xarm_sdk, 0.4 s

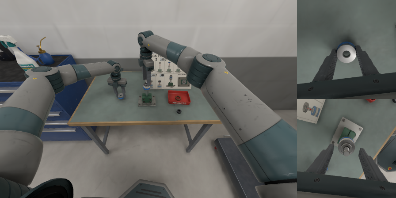R 724 111 982, -1 0 -100, -88 -47 1, 67. L 722 326 815, 0 0 -100, 0 -100 0, 49. Base. Head 8 45. Camera 139 14 1412, 69 10 -71, 14 -99 0
right.set_servo_cartesian([723.8, 111.4, 982.4, 179.7, 0.2, -61.8])
right.set_gripper_position(447)
left.set_servo_cartesian([721.8, 325.7, 814.7, 179.9, 0.1, -0.2])
left.set_gripper_position(325)
base.move(0.0, 0.0, 0.0)
head.move(8.2, 45.2)

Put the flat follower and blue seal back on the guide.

right.set_servo_cartesian([703.8, 43.8, 1031.2, 179.9, 0.0, -60.2])
left.set_servo_cartesian([721.9, 297.2, 907.3, 179.9, 0.2, -0.3])
left.set_gripper_position(246)
head.move(8.2, 45.1)
